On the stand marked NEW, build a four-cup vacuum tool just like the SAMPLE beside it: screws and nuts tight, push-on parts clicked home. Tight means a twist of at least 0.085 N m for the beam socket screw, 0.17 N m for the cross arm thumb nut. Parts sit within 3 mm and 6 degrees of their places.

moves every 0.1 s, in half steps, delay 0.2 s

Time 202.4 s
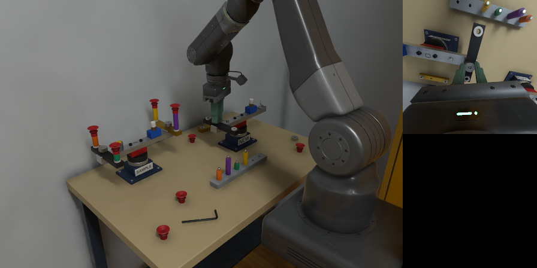C525 R511610507499600500442500419022e536484447

R502498496500604500500
R500498497500604500500
R500498497500604500500
R500498497500604500500
R499498496500604500500
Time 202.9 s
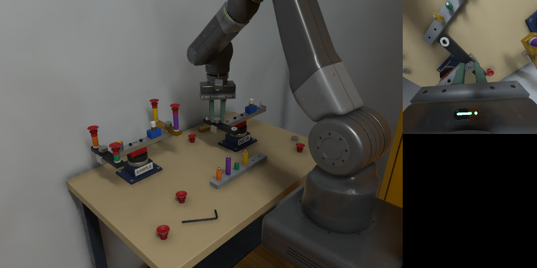C525 R512610507500600500400500502022e536484447

R499498496498604501500
R499498496498606501500
R499498496498606501500
R499498496500606500500
R498498497500602500500
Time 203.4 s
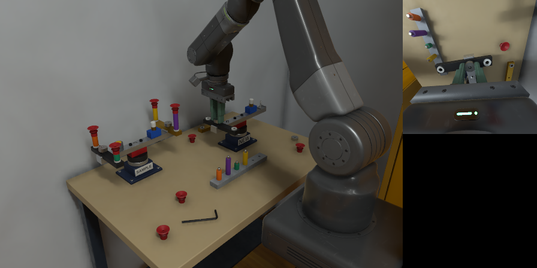C525 R512610507500600500446500584022e536484447

R500498497500486500500
hold
hold
hold
hold
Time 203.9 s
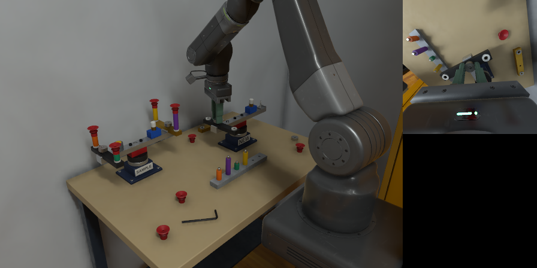C525 R512610507500600500466500594023e536484447

R502498499500546500500
R502498499500590500500
R502498499500608500500
R502498499501602502500
R502498499501566502500
hold
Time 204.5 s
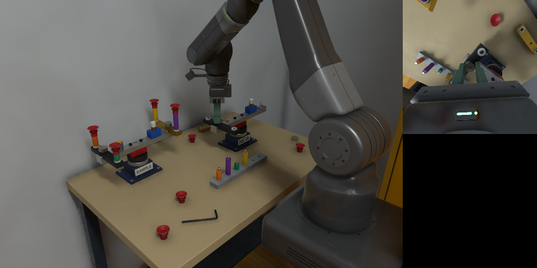C525 R512610507500600500517500599025e536484447

hold
hold
R500498500500500500511
hold
hold
hold
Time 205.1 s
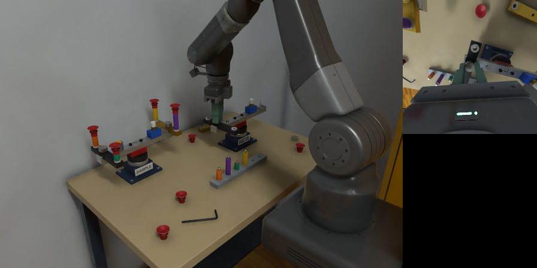C525 R512610507500600500545500589023e536484447

R500500497500480500500
R502500496502446499500
R502486499502440499500
R500464500500466500500
R501464519500480500500
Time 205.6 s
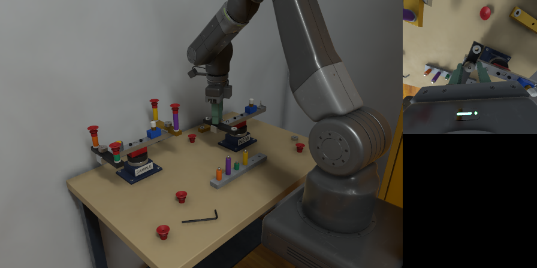C525 R512610507500600500527500596034e536484447

R503486548500476500500
R504510569500468500539
R504522576500464500500
R506524575500464500500
R505524574500466500500
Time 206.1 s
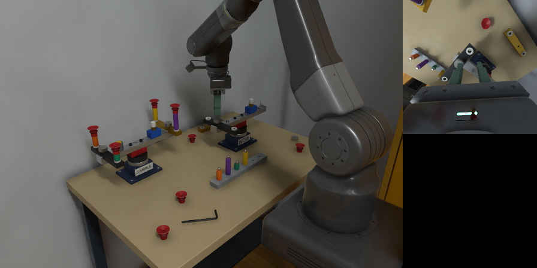C525 R512606516500600500498500600034e537486451

R504524572500466500500
R503526575500464500500
R503526575501464502500
R503526575503466500500
R504524572502466499500
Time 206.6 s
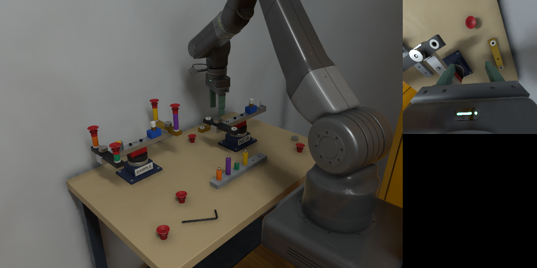C525 R513613537500600499464501593073e534498466

R504526572500464500500
R503532555501472502500
R503538528503484500500
R500528507
R499512498
